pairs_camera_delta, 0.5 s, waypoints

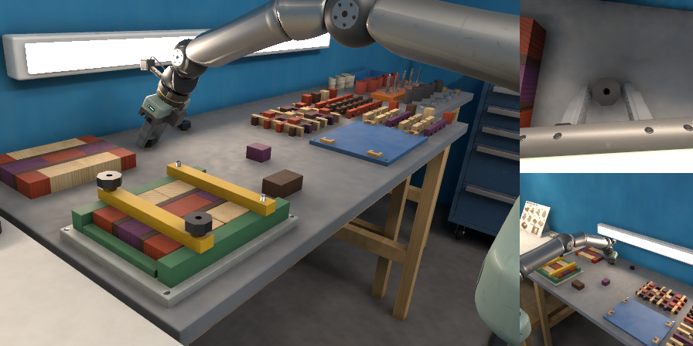R -254 -78 1010, -51 69 51, 41 -32 85, 42. Base. Camera 351, 7 -92 -38

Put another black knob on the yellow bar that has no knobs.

position x=+3 y=-10 z=-6 rotation rx=+0.0 ry=-0.5 rz=-0.2 grip=-42
